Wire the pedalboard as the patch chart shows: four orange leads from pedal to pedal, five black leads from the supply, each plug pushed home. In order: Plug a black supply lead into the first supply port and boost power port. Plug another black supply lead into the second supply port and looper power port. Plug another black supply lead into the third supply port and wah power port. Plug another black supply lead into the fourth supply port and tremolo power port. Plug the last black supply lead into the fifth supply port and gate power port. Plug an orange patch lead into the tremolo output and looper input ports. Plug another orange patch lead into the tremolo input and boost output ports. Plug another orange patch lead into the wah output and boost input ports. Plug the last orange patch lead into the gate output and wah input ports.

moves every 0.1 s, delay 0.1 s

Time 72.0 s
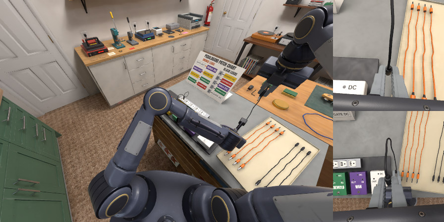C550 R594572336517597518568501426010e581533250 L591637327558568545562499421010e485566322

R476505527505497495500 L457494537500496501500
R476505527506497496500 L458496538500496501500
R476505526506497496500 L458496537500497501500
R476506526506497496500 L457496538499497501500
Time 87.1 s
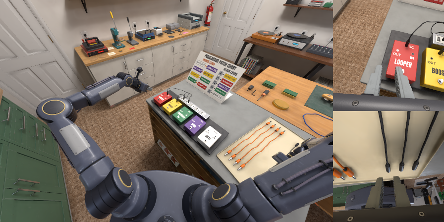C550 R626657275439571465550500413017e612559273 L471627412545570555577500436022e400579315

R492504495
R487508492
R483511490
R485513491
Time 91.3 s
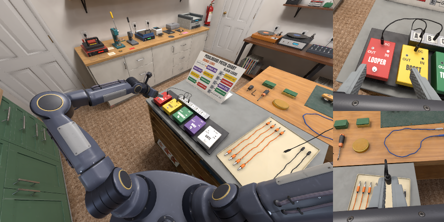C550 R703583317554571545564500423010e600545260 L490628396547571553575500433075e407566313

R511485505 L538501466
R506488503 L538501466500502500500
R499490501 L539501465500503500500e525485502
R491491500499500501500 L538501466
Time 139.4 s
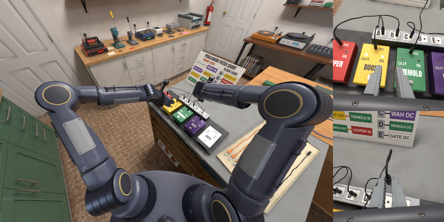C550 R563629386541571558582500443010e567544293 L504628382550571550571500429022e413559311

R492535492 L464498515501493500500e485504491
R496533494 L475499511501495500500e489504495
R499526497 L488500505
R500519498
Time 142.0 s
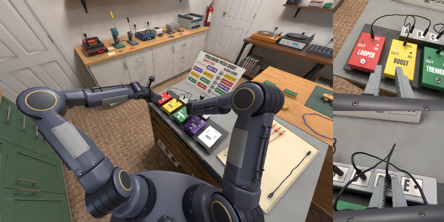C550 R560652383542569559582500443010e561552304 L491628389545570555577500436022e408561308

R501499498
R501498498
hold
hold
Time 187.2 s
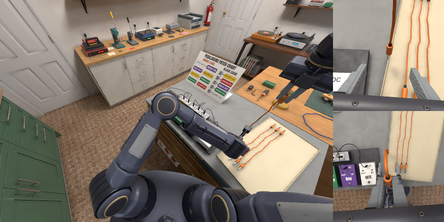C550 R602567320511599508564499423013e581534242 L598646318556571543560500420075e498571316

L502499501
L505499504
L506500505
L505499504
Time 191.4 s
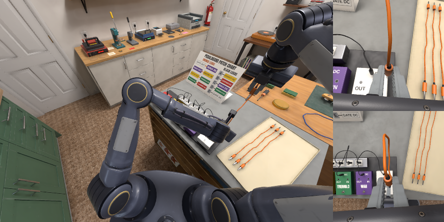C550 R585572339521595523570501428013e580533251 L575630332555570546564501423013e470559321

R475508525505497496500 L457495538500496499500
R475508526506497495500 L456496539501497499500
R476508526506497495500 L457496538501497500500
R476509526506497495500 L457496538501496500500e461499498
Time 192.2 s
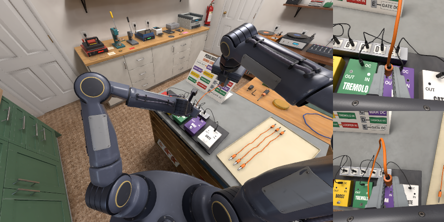C550 R566580362531587539576502435013e575534267 L540627365551568552571500430013e438555319

R476511526506497496500 L456496539501496500500
R477511524506497496500 L458495538501497499500e472506497
R478511524506497496500e490506524 L459495537501497499500e473509499
R476512525505497495500 L457495538500496499500e474512499
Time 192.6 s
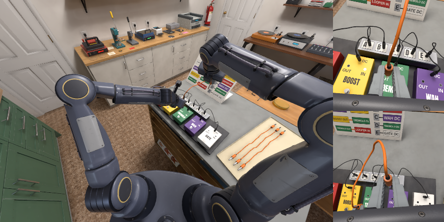C550 R556585373535581547578502438013e570536277 L523625381549567556575500434013e427557317

R478513524505497495500 L458495538501496499500e476514500
R477513524506497496500 L458496539501496499500
R478512524506497496500 L461498538501497499500
R478512523505497496500 L470508538501497500500
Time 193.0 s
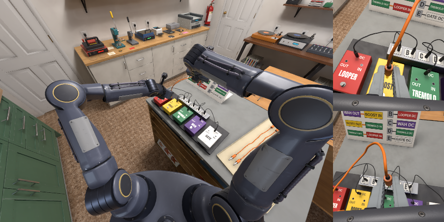C550 R547591384538575554581501441013e563539286 L505624398547566558578500438013e417564318

R481511521505497496500 L481518537501498500500
R483509519505497496500 L496529533
R485508516504498497500 L507533526500499500500
R488506512503499498500 L512528517
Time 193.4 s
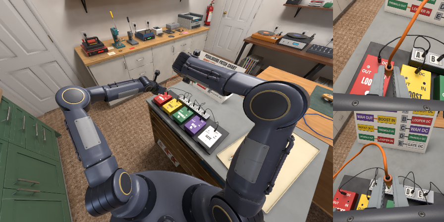C550 R539595393540569560583500445013e556543293 L499633413546566560580499439013e419575326

R492504508502499499500 L510519510e511516514
R496502503501499499500 L505509504e505511508
R499500500 L503502500501500500500
hold
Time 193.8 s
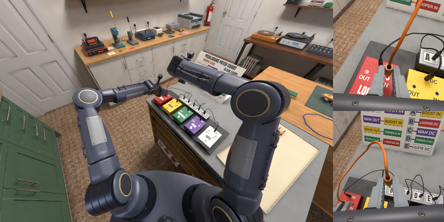C550 R535597396541567562584499446013e554544295 L502641417545566560580500440013e422579329

hold
hold
hold
R502500499
R503500499 L502499498
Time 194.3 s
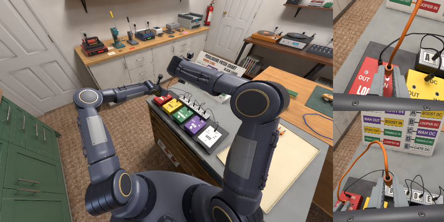C550 R535597397541567562584499446013e554544295 L502641417545566560580500440013e422579329

hold
R502499498 L502499499
R501499498
hold
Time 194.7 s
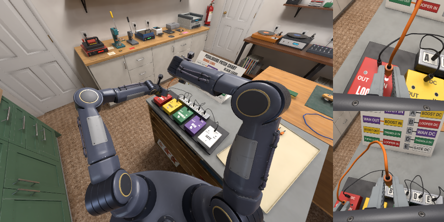C550 R536597396541567562584499446013e554544295 L503641417545566560580500440013e422579330

L500500499
L500504499
L500508499
L501507498
L501505498
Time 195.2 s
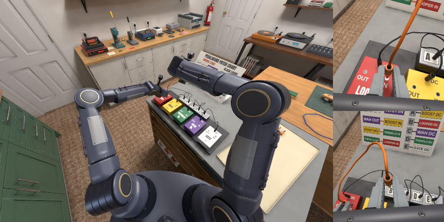C550 R536597396541567562584499446013e554544295 L502643417545566560580500440013e422579330

L500505499
L500507499
L500509498
L500511498
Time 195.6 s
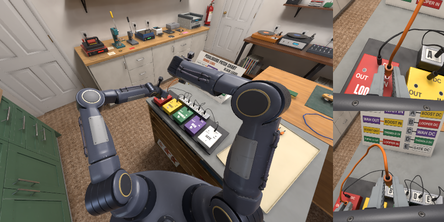C550 R536597396541567562584499446013e554544295 L502646417545566560580500440013e423580331

L500512498
L499515497
L499516497
L499518497
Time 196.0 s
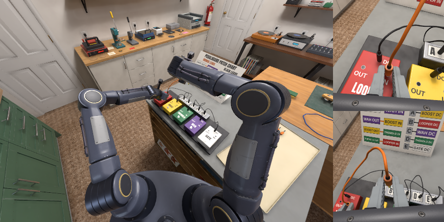C550 R536597397541567562584499446013e554544295 L502649418546564561580500440013e423581331

hold
L499510497
L500501498
L500499498
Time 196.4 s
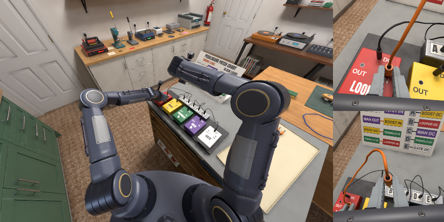C550 R536598397541567562584499446013e554544295 L502652417546564561580500440013e424581332

L500498498
hold
hold
L500498498500500500512
hold
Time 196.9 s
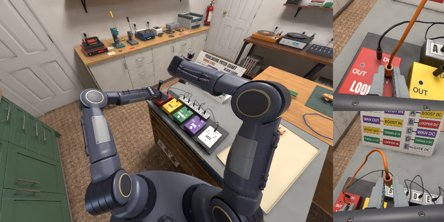C550 R536597396541567562584499446013e554544295 L502652417545565560580500440013e424582331

hold
hold
hold
hold
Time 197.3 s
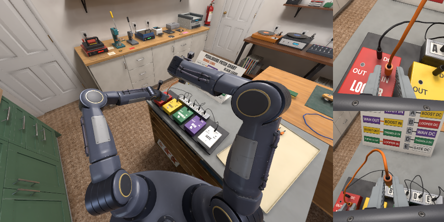C550 R536597396541567562584499446013e554544295 L502651417545566560580500440025e424581331

R502505497500498500500 L498494495
R503513493499496501500 L495489490e491495494
R505523489499492501500 L490481485
R505532486499490502500 L488476481
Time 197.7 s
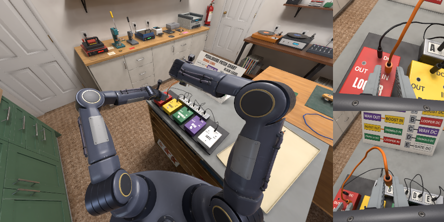C550 R537603394536568564587499451013e558543293 L500647414545566560580500440025e420578329

R503538483498490502500 L486468479
R499541482498491501500 L483464478
R493538483499494501500 L476465482499501501500
R488536484 L469470488497502502500
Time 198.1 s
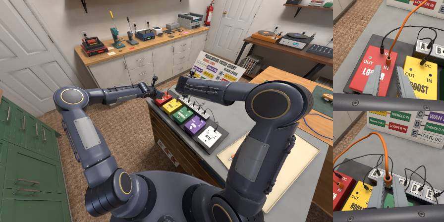C550 R536619388527570566592500462013e560542292 L492634406545566560580500440025e412569319

R487535486 L463478496497503502500e470510484
R489534489 L463488502497504502500e474518491
R494533493 L470495504497503502500e482516496
R497530496 L481497504498502502500e490511499
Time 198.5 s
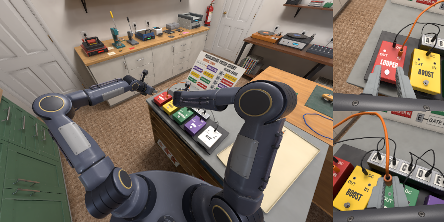C550 R532634384527570566593500462013e556545296 L478627406546570555577500436025e402573313

R500524497 L491498502
R501517498
R501509499
hold
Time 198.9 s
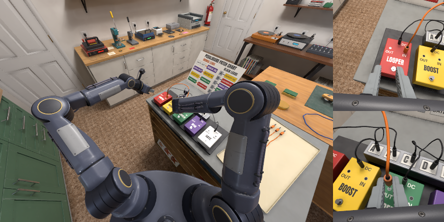C550 R532642383527570566593500462013e553548300 L475627407545571554577500436025e401575313

hold
hold
R500500498
R499502498
R499504498
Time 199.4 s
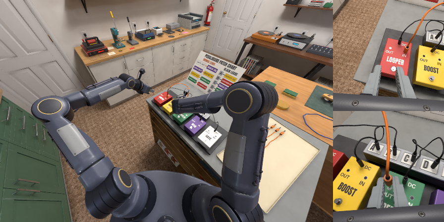C550 R531643383527570566593500462013e552548300 L475627407545571554577500436025e401575313

R500504499
R501505499
R501506498
R501508498e501506506
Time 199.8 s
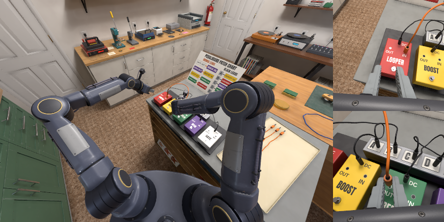C550 R531645383527570566593500462013e552549301 L475627407545571554577500436025e401575313

R501511498
R500513498
R500514497
R500515497499499500500
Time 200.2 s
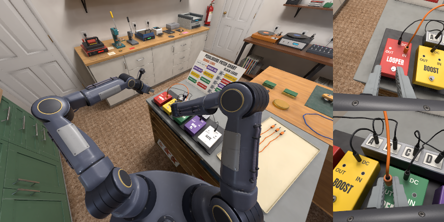C550 R531649383527569567593500462013e551551304 L475627407545571554577500436025e401575314

R500517497
hold
hold
R500502497
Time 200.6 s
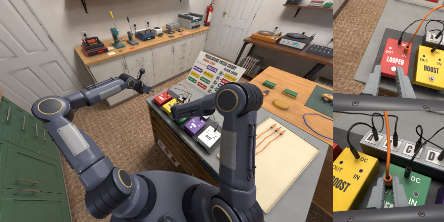C550 R531652383527568568593500463013e550553305 L475627407545571554577500436025e401575314

R501499498
R501498498
hold
hold
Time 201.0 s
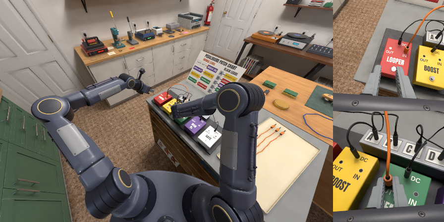C550 R531652383526570567593500463013e551552304 L475627407545571554577500436025e401575313

R500498498500501500512
hold
hold
R501498498
hold
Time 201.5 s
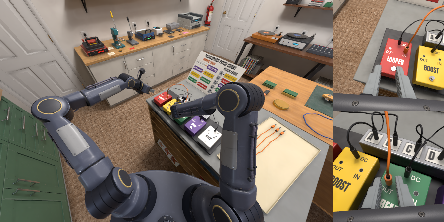C550 R531651383527570566593500462025e550552304 L475627407545571554577500436025e401575313

hold
R499493494
R496486488
R493477481
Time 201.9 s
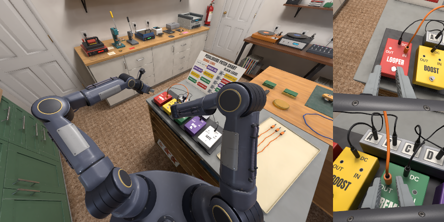C550 R530649381527570566593500462025e551550302 L475627407545571554577500436025e401575313

R492471477
R492460477
R494454477
R500454475497501502500
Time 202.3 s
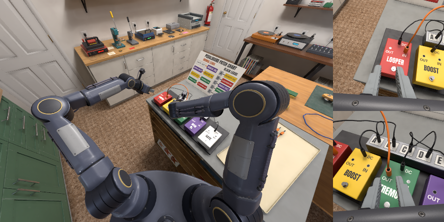C550 R527633372527570566593500463025e554542291 L475627407545571554577500436025e401575313

R509461472494503505500
R522476471491505508500
R533493471488506510500
R539503473486507511500
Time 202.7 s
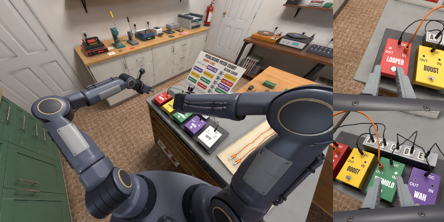C550 R534623360523579556590505457025e566536278 L475627407545571554577500436025e401575314

R540505473486508512495
R539506473486508512500
R539505472486507512500
R539505473486507512500
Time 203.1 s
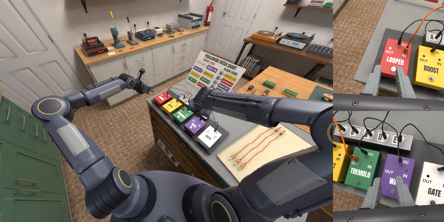C550 R550625349513592537584510446020e577535267 L475627407545571554577500436025e401575314

R538504473486507511500
R538504473486507511500
R537504473487507511500
R538504473486508512500
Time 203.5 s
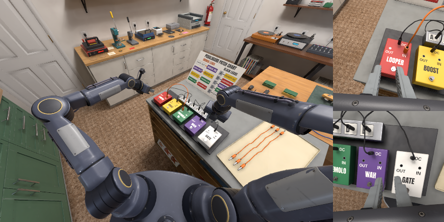C550 R566627338500598518576512436020e583535259 L475627407545571554577500436025e401575314

R538504473486508512500
R537503474486507511500
R537503473486507511500
R537503473486507511500
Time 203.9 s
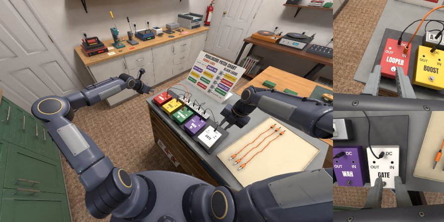C550 R581629327483599499566510426020e586536258 L475627407545571554577500436025e401575314

R536502474487507511500
R536502474487507511500
R535504474487507511500
R534510475486506512500
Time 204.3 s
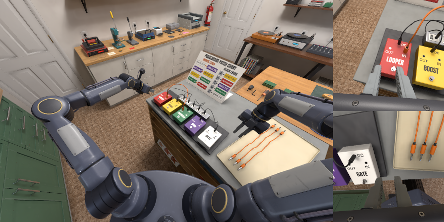C550 R597630317466593483557506418020e590539262 L475627407545571554577500436025e401575314

R530516478486505513500
R525528481487505513500
R518538485489504512500e531532529
R510543490491502511500
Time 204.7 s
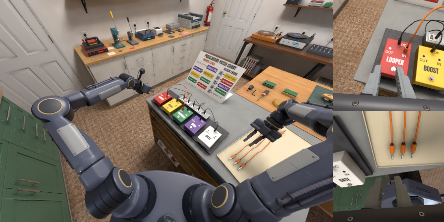C550 R607641309448580470550501413020e601549273 L475627407545571554577500436025e401575314

R504544494493501510500
R500536497495500507500
R499524498497500504500
R499511499
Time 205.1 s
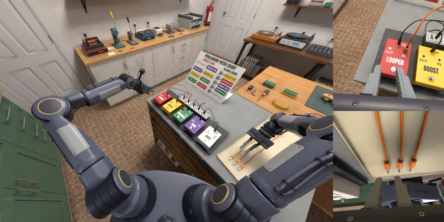C550 R608656307439571465550499413020e609562282 L475627407545571554577500436025e400575313

R499503499
hold
hold
hold
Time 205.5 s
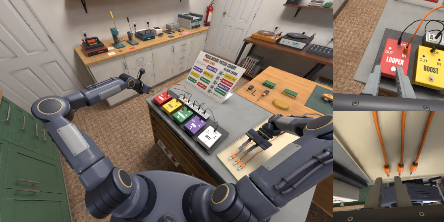C550 R608657308439571465549499413020e609562282 L475627407545571554577500436025e401575313

hold
hold
R499499499
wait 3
R495502498
R491504495
R486507492
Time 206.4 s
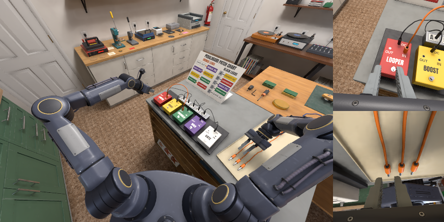C550 R606658307439571465549499413020e609562282 L475627407545571554577500436025e401575313

R483510490
R484514491
R489516494
R494515496
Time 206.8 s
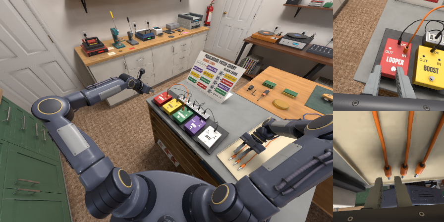C550 R600664304439571465549499413020e609562282 L475627407545571554577500436025e401575314

R498512498
hold
R500502499
hold
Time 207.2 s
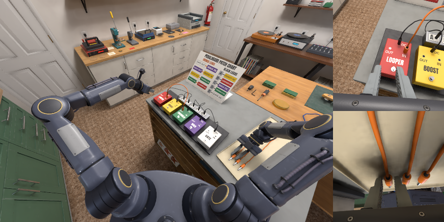C550 R600667303439571465549499413020e610563283 L475627407545571554577500436025e401575314

R499499499500500500480
hold
hold
R500500499
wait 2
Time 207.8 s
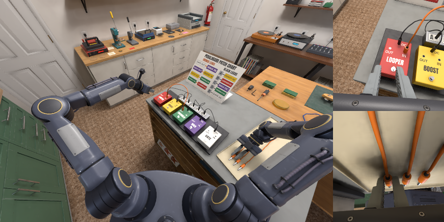C550 R600667304439571465549499413013e610563283 L475627407545571554577500436025e401575314

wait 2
R501490500501500500500
R503479501502500498500
R510465505505499493500
R519457509508499488500
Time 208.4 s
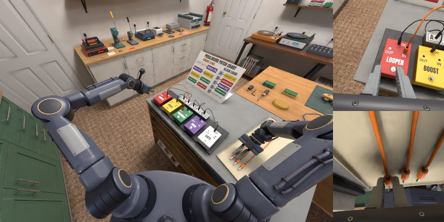C550 R600662304440573466549500413013e607558279 L475627407545571554577500436025e400575313

R527453514511498484500
R531454516513498482500
R533455518513498481500
R533457517513498482500
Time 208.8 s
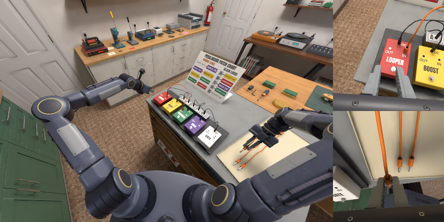C550 R612642310460589478552502414013e598545268 L475627407545571554577500436025e401575314

R535457519514498481500
R536457519514498480500
R537458520514498480500
R538461521513497481500
